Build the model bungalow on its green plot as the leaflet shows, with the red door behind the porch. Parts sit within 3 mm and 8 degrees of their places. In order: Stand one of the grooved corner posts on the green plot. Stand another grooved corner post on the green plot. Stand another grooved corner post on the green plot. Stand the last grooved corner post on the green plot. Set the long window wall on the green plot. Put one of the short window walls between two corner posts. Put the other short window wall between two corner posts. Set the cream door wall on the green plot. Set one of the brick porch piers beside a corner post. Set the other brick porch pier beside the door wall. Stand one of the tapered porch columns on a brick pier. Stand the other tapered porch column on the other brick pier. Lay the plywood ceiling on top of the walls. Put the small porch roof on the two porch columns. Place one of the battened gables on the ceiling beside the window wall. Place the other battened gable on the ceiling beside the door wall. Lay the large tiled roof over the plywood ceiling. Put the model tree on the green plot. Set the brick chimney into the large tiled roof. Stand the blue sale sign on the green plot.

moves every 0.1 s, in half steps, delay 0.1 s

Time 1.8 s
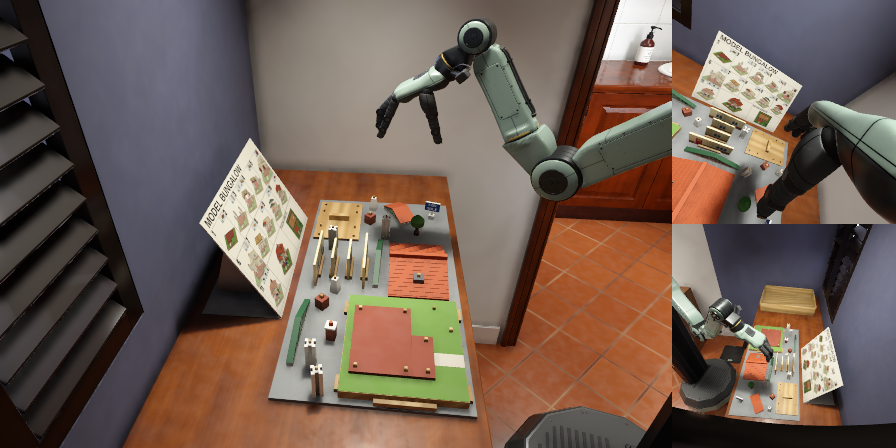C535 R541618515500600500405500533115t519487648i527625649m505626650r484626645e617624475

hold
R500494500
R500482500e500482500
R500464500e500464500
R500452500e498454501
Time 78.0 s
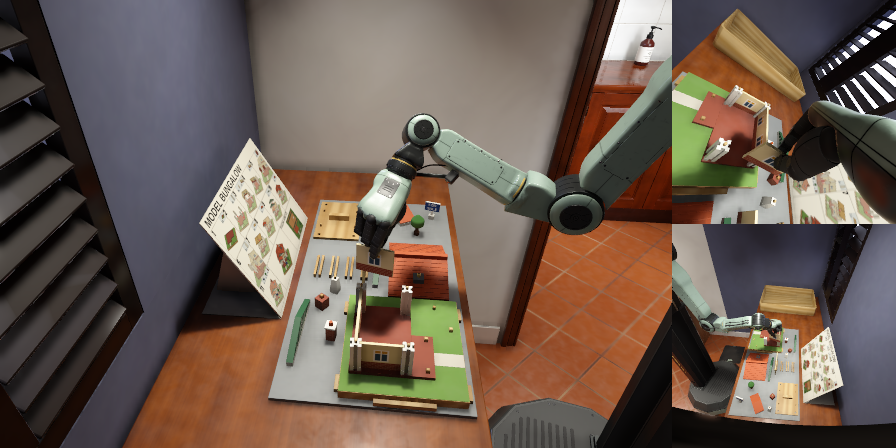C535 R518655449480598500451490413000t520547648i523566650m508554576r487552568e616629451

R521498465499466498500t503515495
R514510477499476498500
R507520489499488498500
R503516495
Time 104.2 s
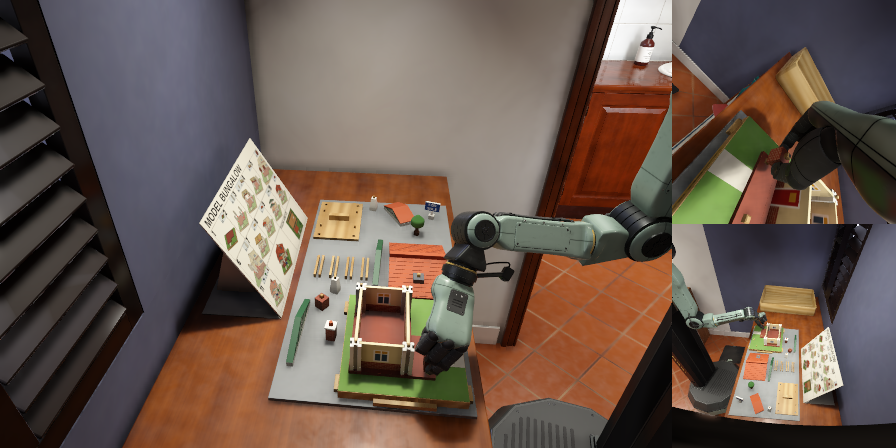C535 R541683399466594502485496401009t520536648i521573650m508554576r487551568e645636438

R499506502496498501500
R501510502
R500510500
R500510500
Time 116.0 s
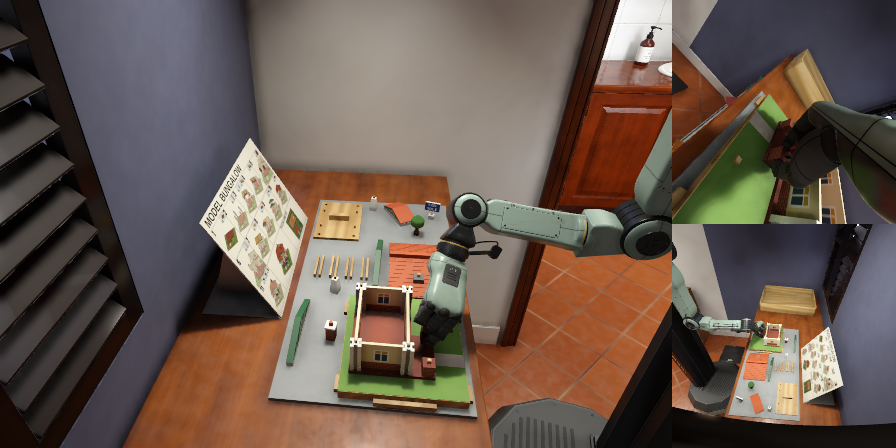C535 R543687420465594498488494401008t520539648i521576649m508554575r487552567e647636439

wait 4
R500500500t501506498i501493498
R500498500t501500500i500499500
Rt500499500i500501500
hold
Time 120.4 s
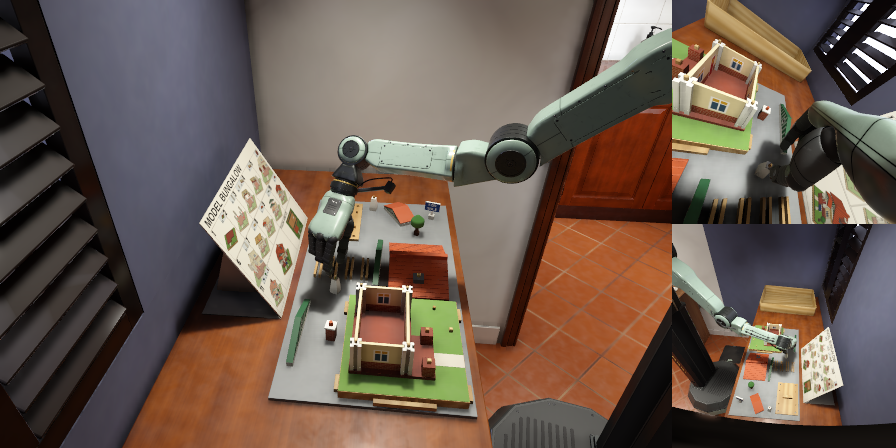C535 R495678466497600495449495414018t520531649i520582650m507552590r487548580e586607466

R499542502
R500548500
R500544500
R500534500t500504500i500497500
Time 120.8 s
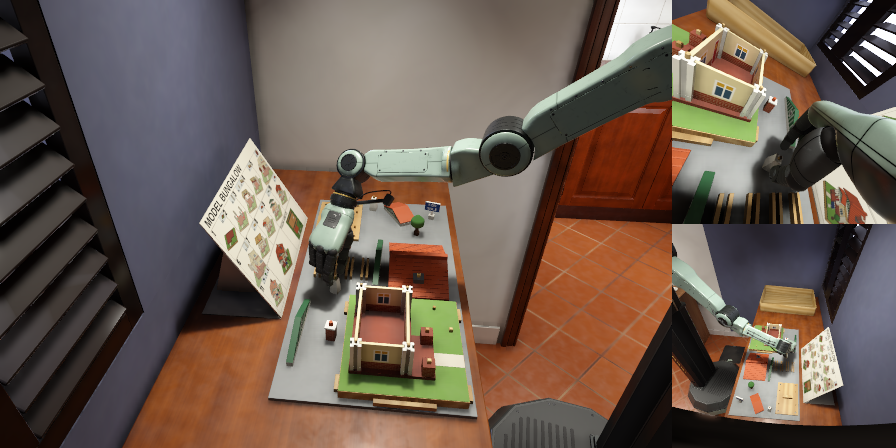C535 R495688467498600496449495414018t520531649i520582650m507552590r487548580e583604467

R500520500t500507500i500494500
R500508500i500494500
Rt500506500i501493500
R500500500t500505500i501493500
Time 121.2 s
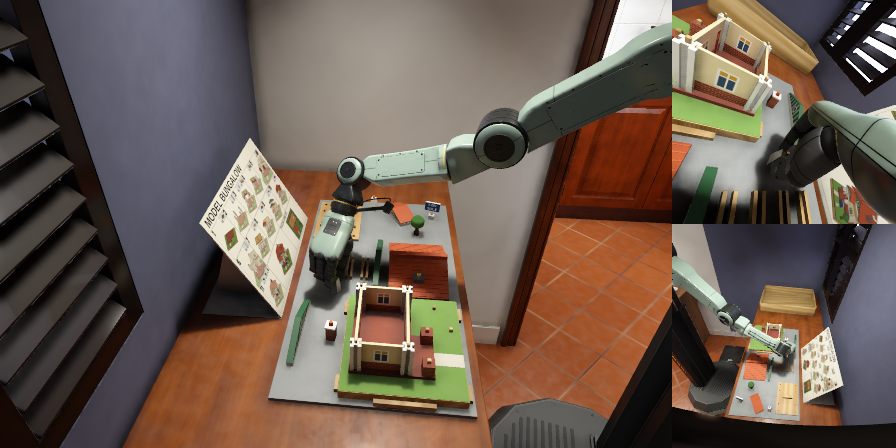C535 R495692467498600496449496414009t520537649i521577651m507552590r487548580e580600468

Rt500505500i501493500
Rt500503500i501493500
Rt500506498i500494498m500500499r500500499
Rt501512496i502489496m501500496r500500497
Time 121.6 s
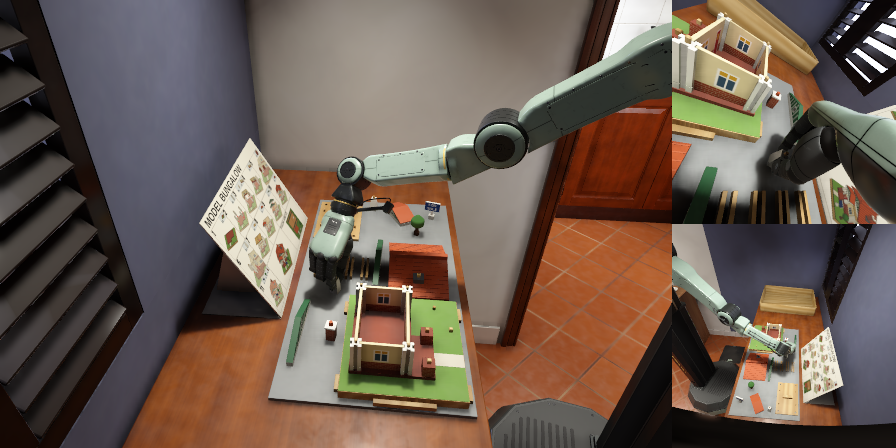C535 R495692467498600496449495414004t520539650i522572651m507552590r487548580e580600468

Rt501517494i502485494r500500496
Rm500500496
R500500500t501517495i502483494m500500496r500500496
Rt502516495m500500496
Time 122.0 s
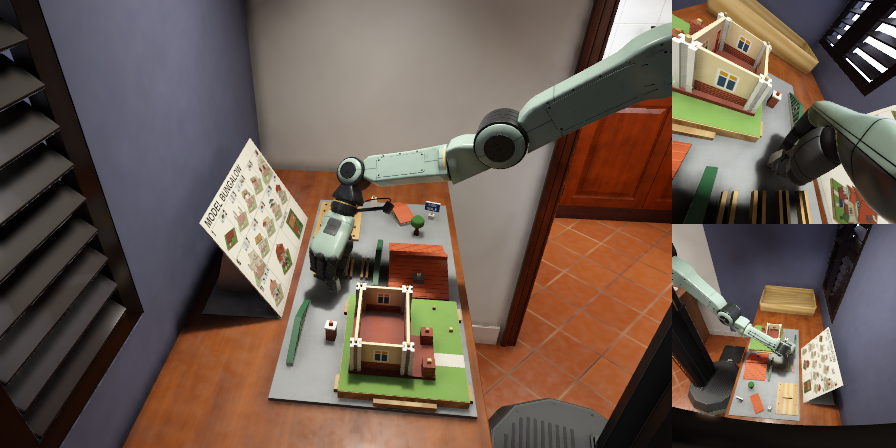C535 R495692467498600496449496414002t519541649i521571650m508552586r487548576e580600468

R500496500m500500496r500500497
R498480501m500500496r500501497
R499464498
R507454489m500500496r500501497
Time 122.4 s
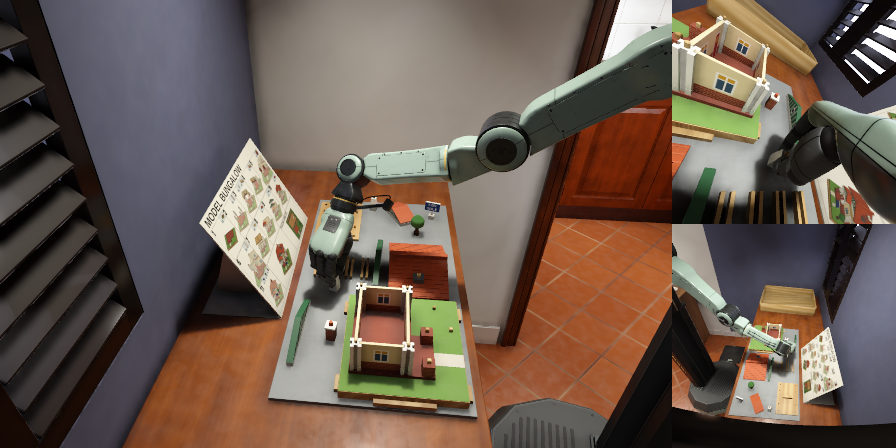C535 R495689467498600496449495414002t519541649i521571650m508553580r487549572e581602468

R515452481500496500500
R519452473m500501497r500501497
R523448466498494499500
R529444458498492499500
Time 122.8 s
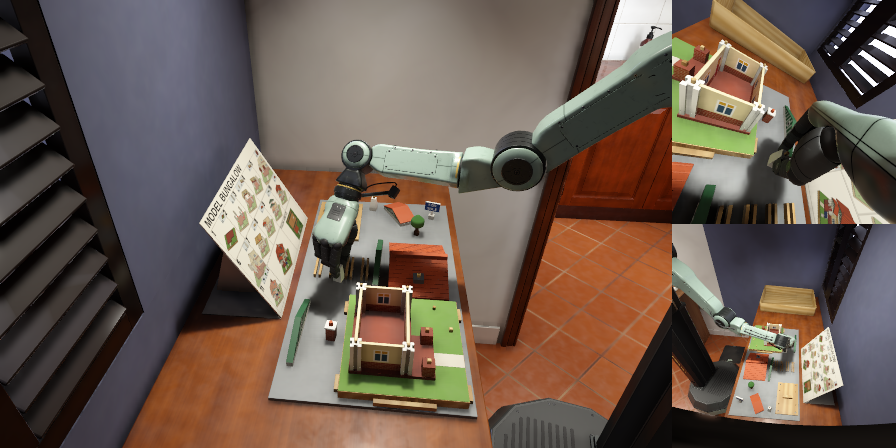C535 R498678462497600496451495413002t519541649i521571650m508553577r487550569e589611464

R533436450498492499500r500502499
R538430445498492499500
R543436435499490498500
R548454425499486498500
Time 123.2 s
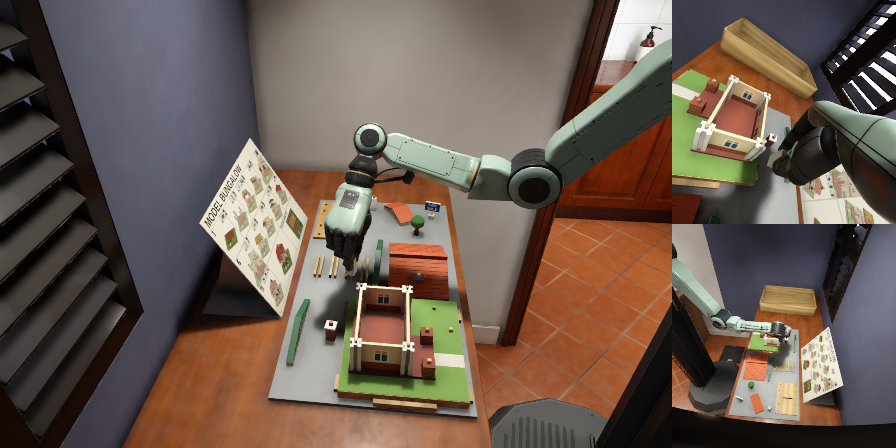C535 R505663451497600496456495410003t519541649i521571650m508554576r487552567e596618458

R553476419498486499500
R558494416498486499500
R559504413498486499500
R559506411498486499500
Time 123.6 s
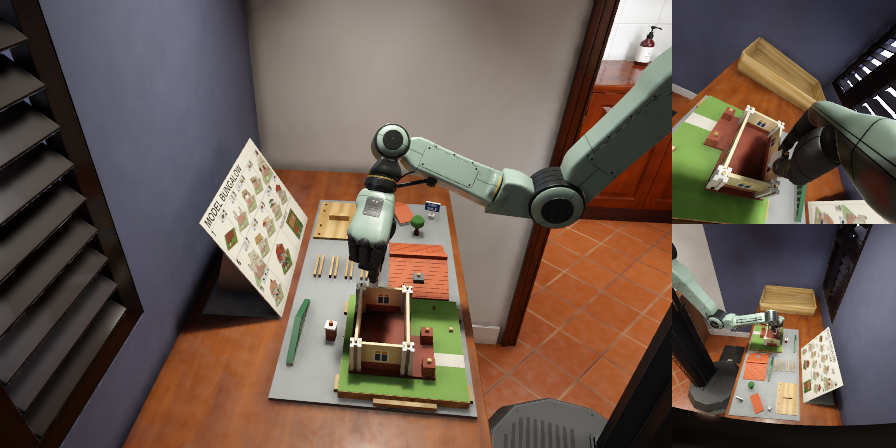C535 R518659433497600495466494406003t519541649i521571650m508554576r487552567e605624450

R557506414498486499500
R557506414496484499500
R556512416496486499500
R555520421498486499500
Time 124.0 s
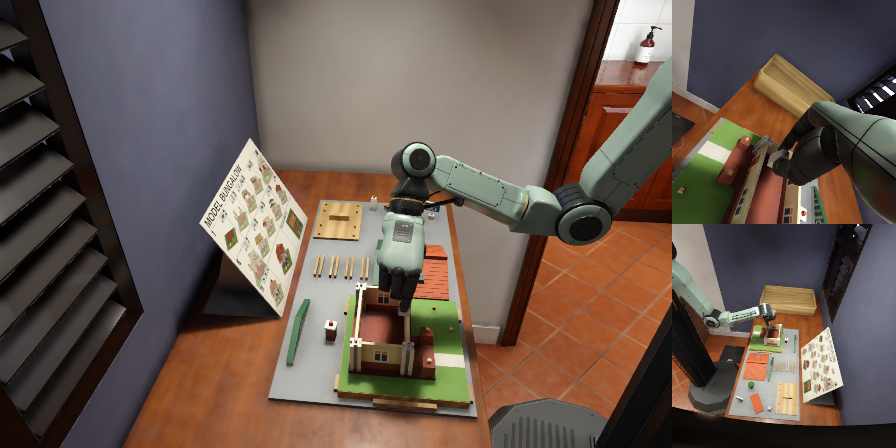C535 R530660414498600493476493403003t519541649i521571650m508554576r487552567e615629443

R546534432498488499500
R534546448498492499500
R522550468
R511542486498498501500
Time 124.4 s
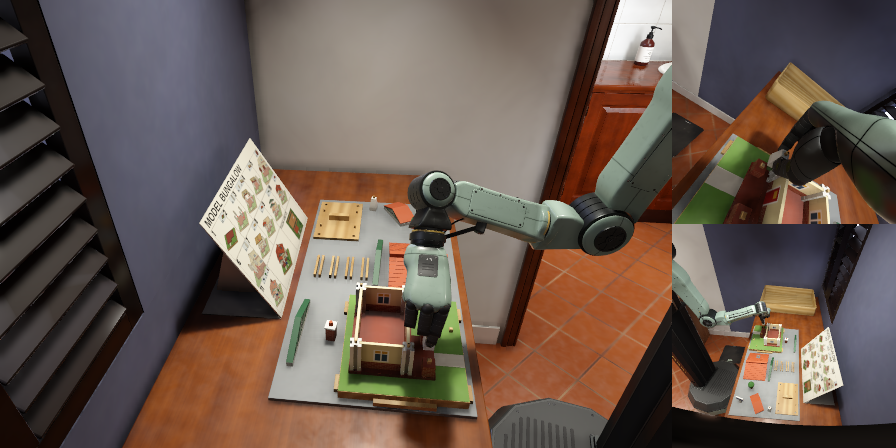C535 R540668400499600493484493402003t519541649i521571650m508554576r487552567e623632438

R503526497
R500510500
Rt504516495m500500499
hold
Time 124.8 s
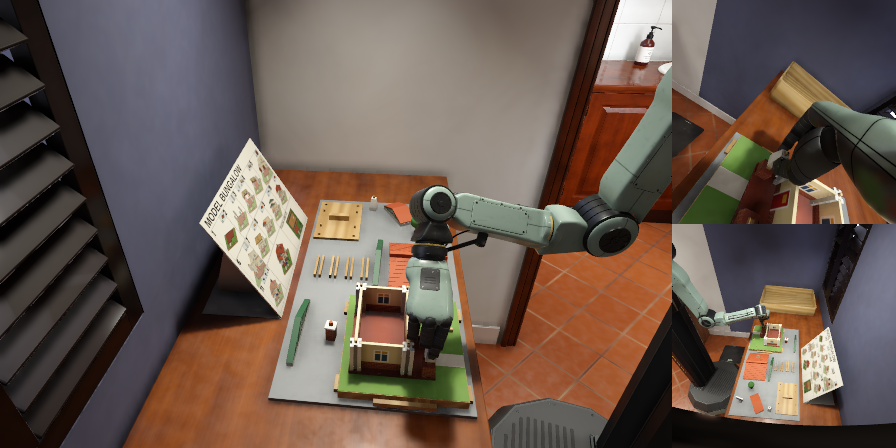C535 R540673399499600492484492402003t519541649i521571650m508554576r487552567e625633438

hold
hold
hold
hold
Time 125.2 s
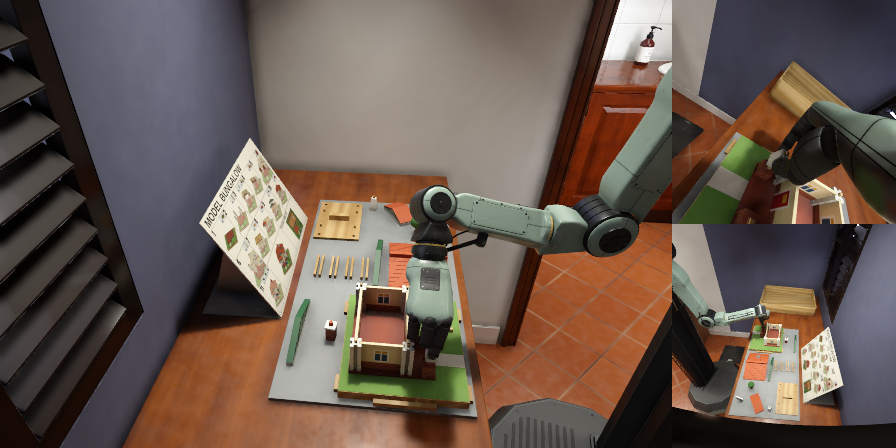C535 R540673399499600492484492402003t520541649i521571650m508554576r487552567e625633438

R500500500504502501500
R499502502508504500500
R501506502
R500508500
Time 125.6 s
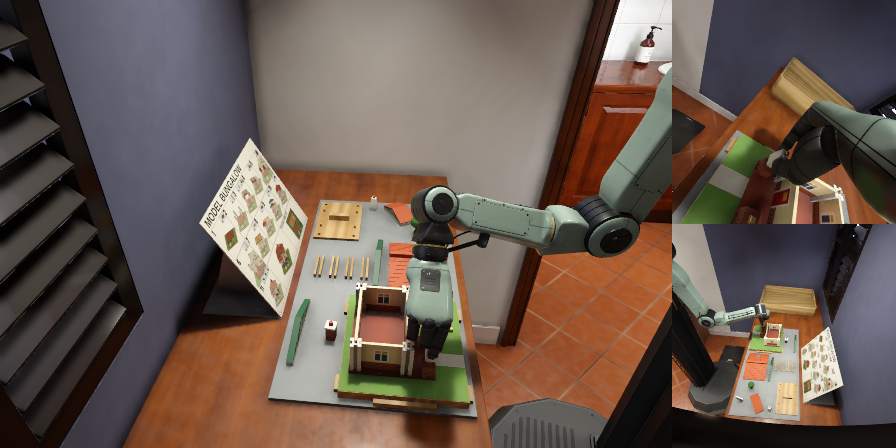C535 R540674400499600496483495402003t520541649i521571650m508554576r487552567e626633437

R500510500t502517495
R500510500
R500510500
R500508500
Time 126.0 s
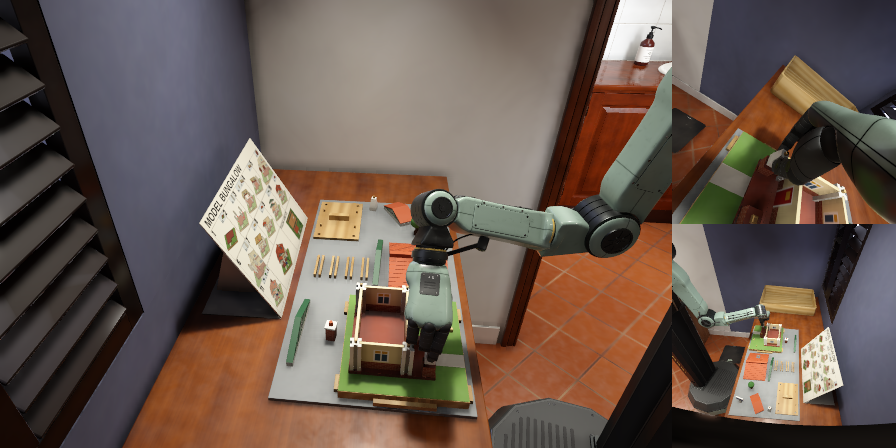C535 R540676400499600496483496402003t520541649i521571650m508554576r487552567e626633437

R500508500
R500508500
hold
R501502502
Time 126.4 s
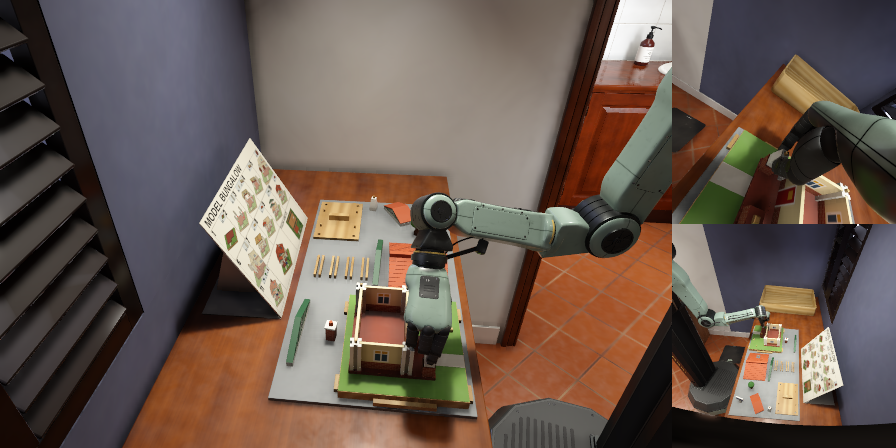C535 R540677400499600496483496402003t520541649i521571650m508554576r487552567e626633437

hold
Rt501516495
hold
hold
R500500500t501511497i502488497
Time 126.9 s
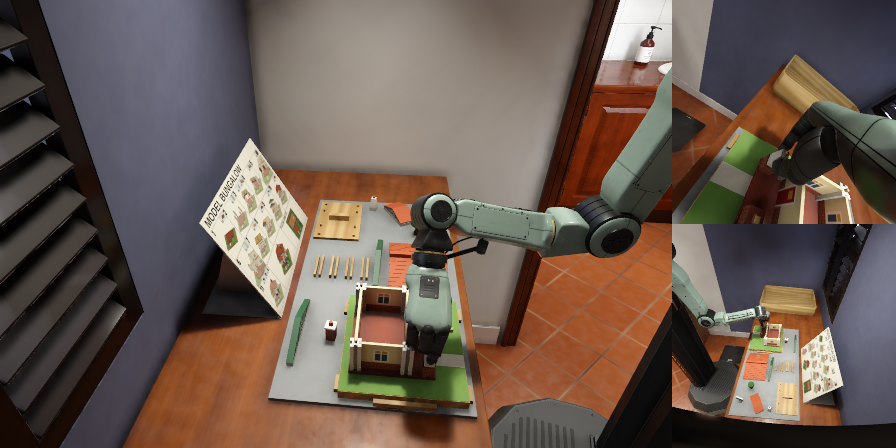C535 R540677400499600496483495402003t520541649i521571650m508554576r487552567e626633437

R500498500t500503499i500497499
Rt500499500i500501500
hold
Rt500499500i500501500
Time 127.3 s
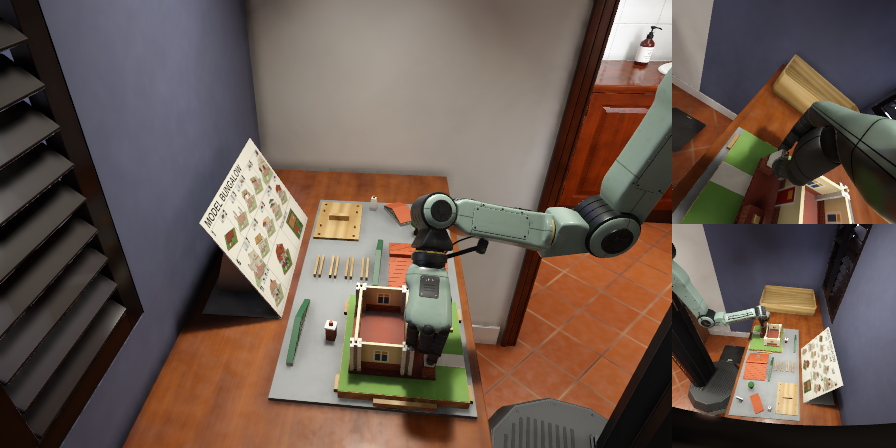C535 R540677400499600496483496402005t520539649i521573651m508554576r487552567e626633437

hold
Rt501497500i500503500
Rt500493500i499507499m500500502r500498504
Rt500493500i499507499m500499509r500498506
Rm500500507r500499506
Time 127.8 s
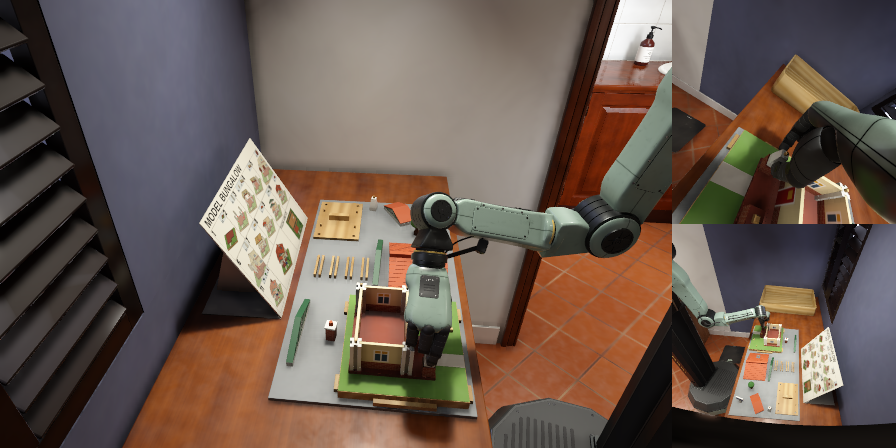C535 R540677400499600496483496402012t520535649i521577650m508554577r487551569e626633437

Rt500499500m500497507r500499507
R500496500m500498505r500499506
R500476500i500499500r500498505
R501456502t500499500i500501500m500500503r500499503
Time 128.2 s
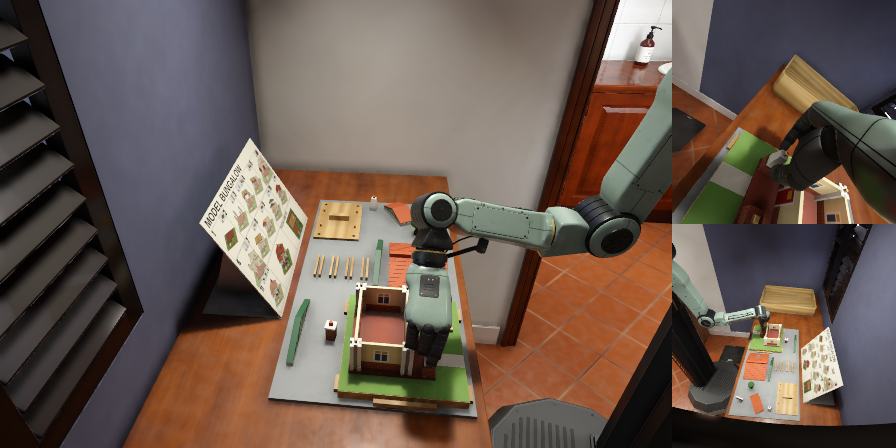C535 R540676400499600496483496402015t520532649i520581650m508551586r487549578e626633437

R498442509500502500500m500501502
R497440524500508500500
R495462558500520500500m499501502
R492490590501530498500m499501502
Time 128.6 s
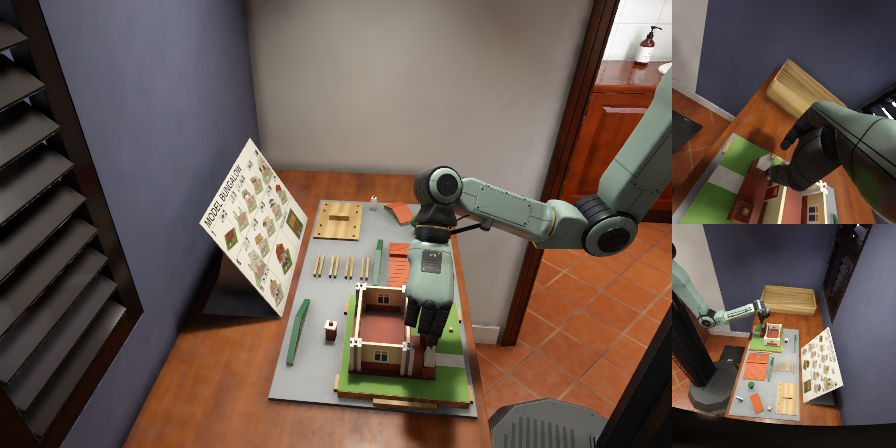C535 R540664404498600496478495403017t519531649i520582650m508551588r487548580e625633438

R490502605499534498500
R491506609500534500500
R491508609502534499500
R489508608502536499500
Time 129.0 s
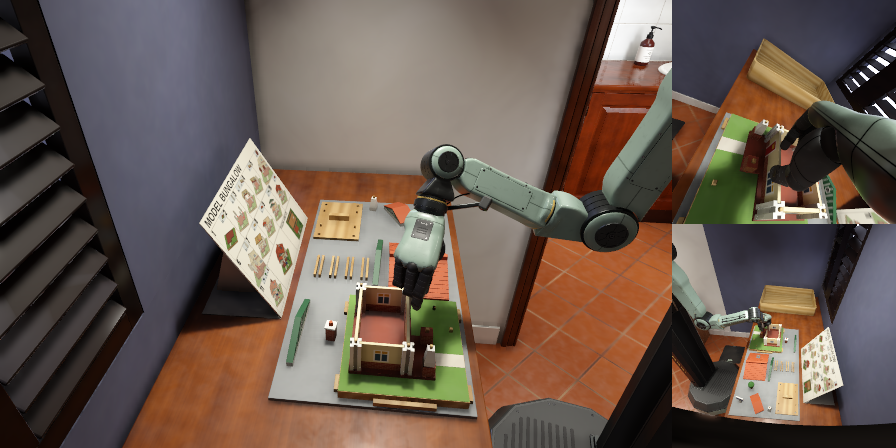C535 R538664427498600495454495411017t519531649i520582650m508552590r487548580e629634443

R488510606502536499500
R491510607502536499500
R491512607502536499500
R491512607502536499500
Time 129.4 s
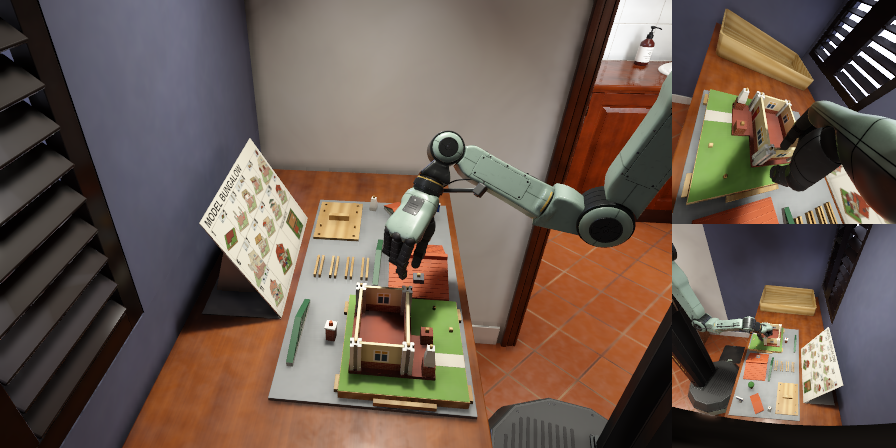C535 R536666450497600496432495427017t519531649i520582650m508552590r487548580e631634447

R491512607502534501500
R489512608502534501500
R489514608502536499500
R489514608502536499500
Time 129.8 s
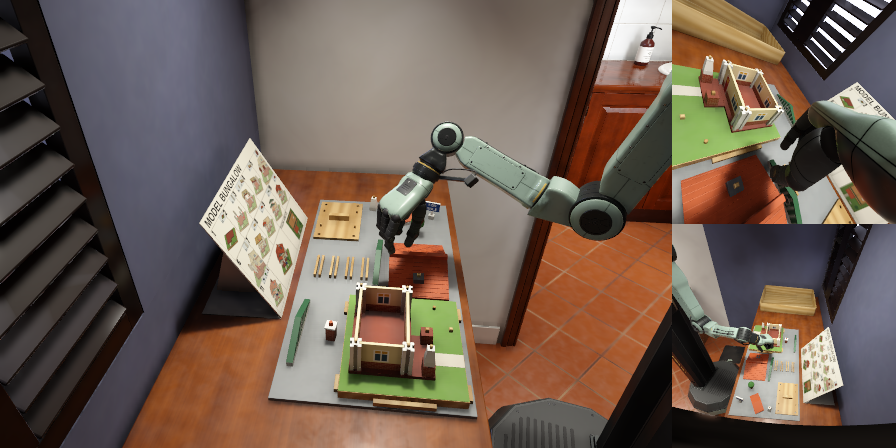C535 R533668474496600497415495448017t519531649i520582650m508552590r487548580e630633452

R491512607502536499500
R491512607502536501500
R489512608502536501500
R489512608502536501500
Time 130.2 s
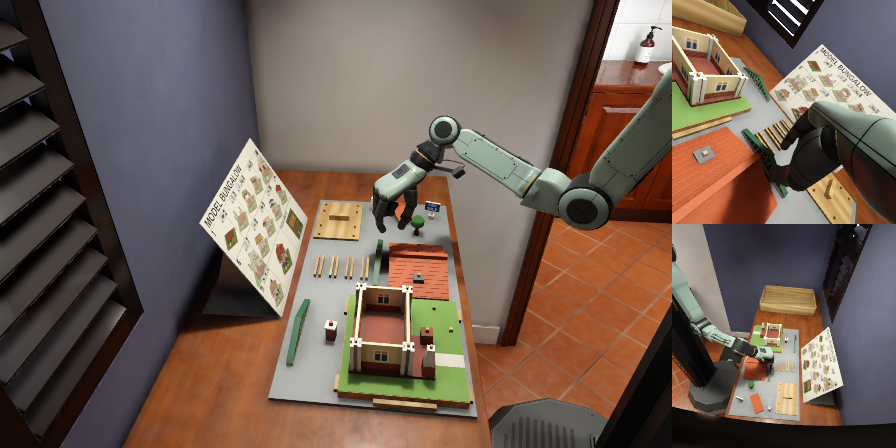C535 R531671498495600498404495473017t519531649i520582650m508552590r487548580e628632458

R491512607502536499500
R491512607502536499500
R489512608504536501500
R489512608504536501500
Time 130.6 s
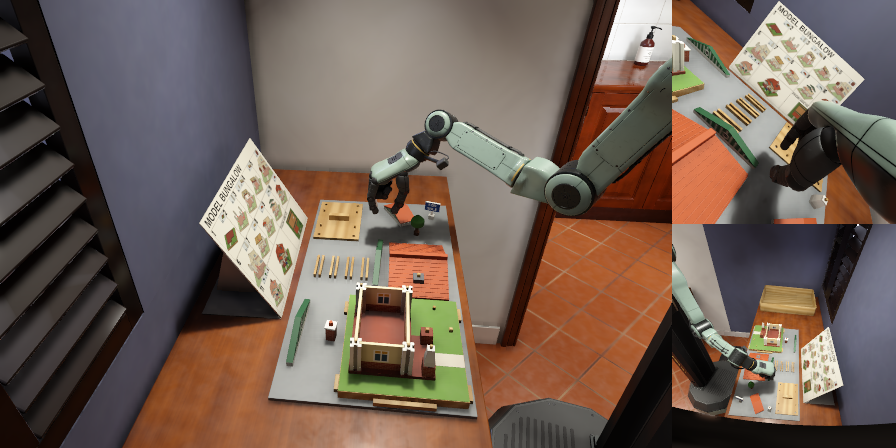C535 R529674522495600499400495500017t519531649i520582650m508552590r487548580e623628466

R489512608502536501500
R490512605502536501500
R490512599502532499500
R491510588502528499500
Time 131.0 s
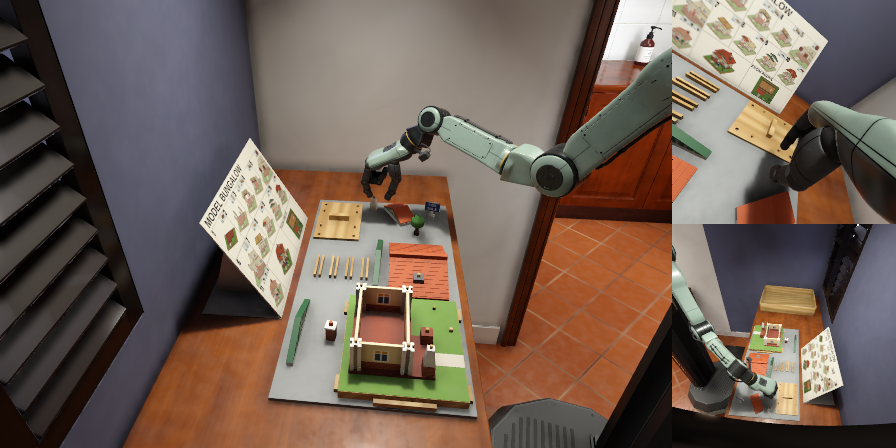C535 R527676545495600500404495526017t519531649i520582650m508552590r487548580e618623476

R494506571502524501500
R497506551504518501500
R497504526504510501500
hold
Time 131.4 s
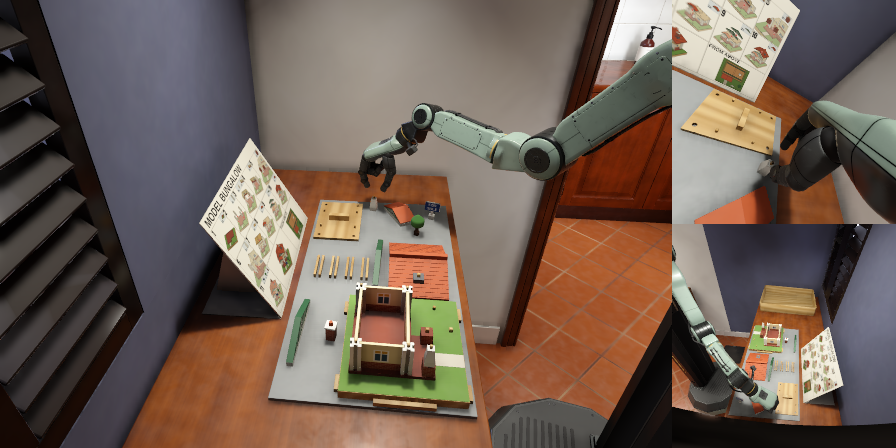C535 R526678559495600501409495541017t519531649i520582650m508552590r487548580e613617484

hold
R499500498
hold
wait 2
R498516501499500498500
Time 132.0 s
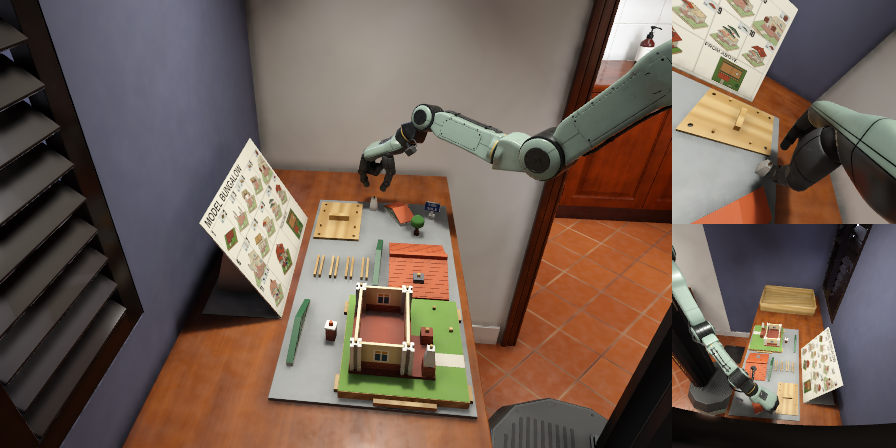C535 R526678559495600502409495541017t519531649i520582650m508552590r487548580e613617484

R498532501
R498542501498502501500
R498546501
R500542500
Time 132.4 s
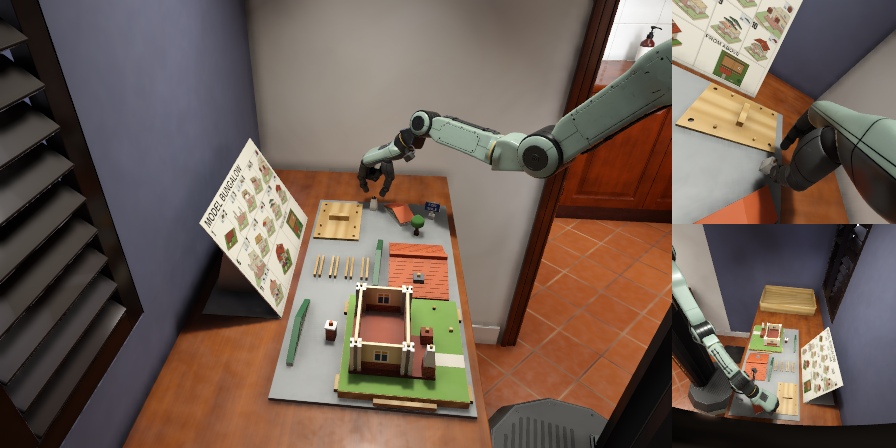C535 R525684559496600501409496542017t519531649i520582650m508552590r487548580e612616485

R500534500t500503500i500499500
R500522500t500506500i500496500
R500510500
Rt500505500i500495500
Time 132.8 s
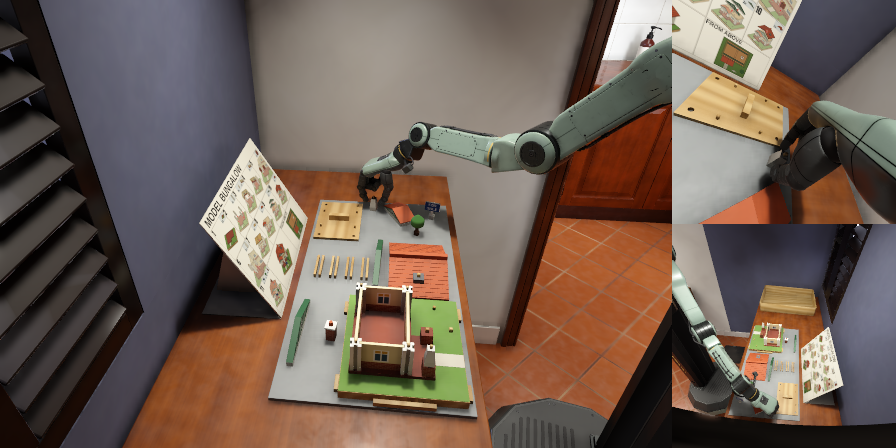C535 R525691560495600501409495542014t520533649i520582650m508552590r487548580e611615487

Rt500505500i500495500
Rt500505500i500495500
Rt500505500i501495500
Rt500505500i501495500
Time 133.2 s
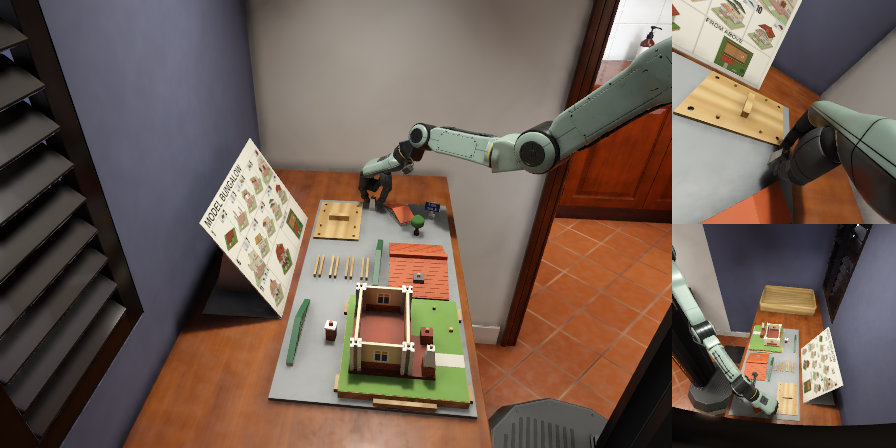C535 R525692560495600501409495542005t520540649i521576650m508552590r487548580e611615487

Rt500503499i500497499
Rt501508497i501492497m500500497r500500498
Rt501514495i502487495m501499496r500500496
Rt501515495i502486496
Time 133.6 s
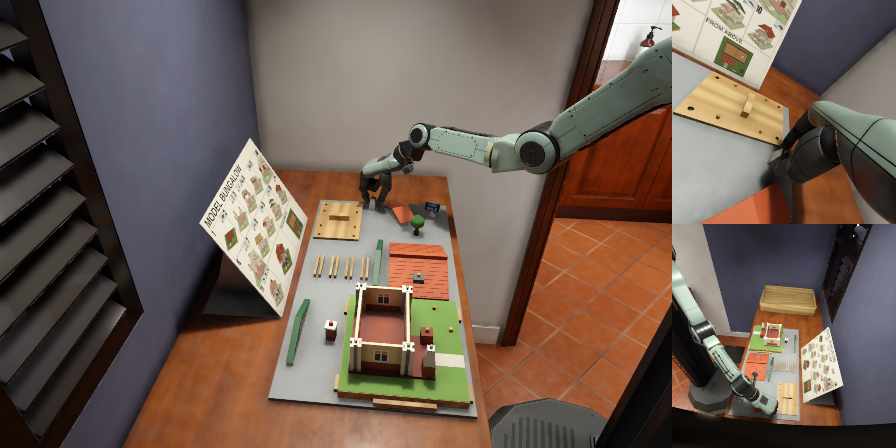C535 R525692560495600501409495542003t520541649i521574650m507552590r487548579e611615487

Rt501515495m500500496r500500496
R500496500m500500496r500500497
R500480500m500500496r500500497
R500462494i502486495m500500496r500501497
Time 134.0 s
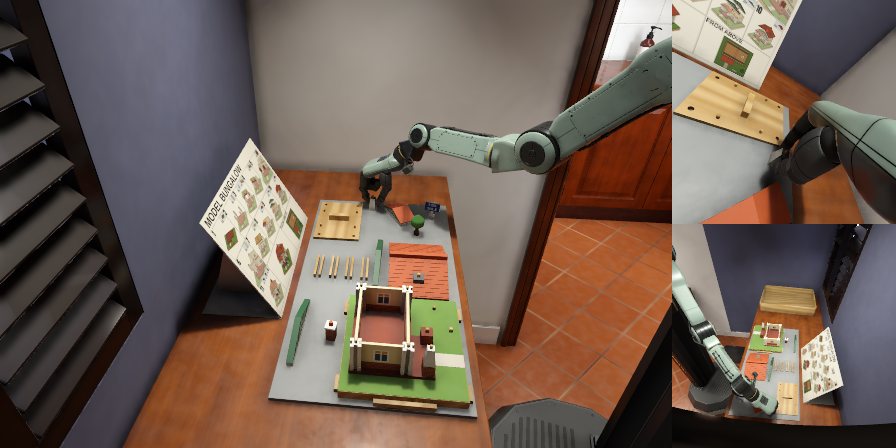C535 R525692560495600501409495542001t519543648i521573650m508552584r487548574e611615487

R504458472500498500500
R508464445499496498500m500500496r500501497
R511474419499496498500
R513478404500494500500t502514496m500501497r500501497
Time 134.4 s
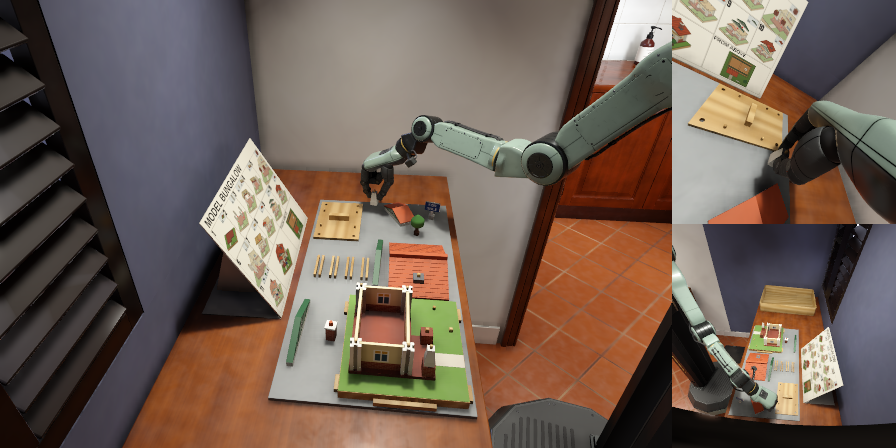C535 R526683553495600502409495541001t519543648i521573650m508552580r487549571e615620480

R512480396500494500500
R513480398499494498500
R513482398498494499500m500501498r499502499
R513482398498494499500
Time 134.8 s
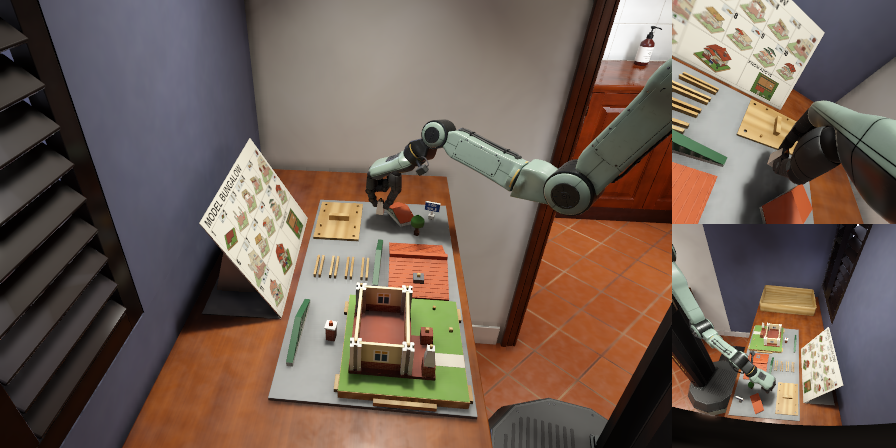C535 R529678532495600502407495537002t519542649i521573650m508553577r487550568e624629465

R512480396498494499500
R514480395498494499500
R514480395498494499500
R512480396498494499500
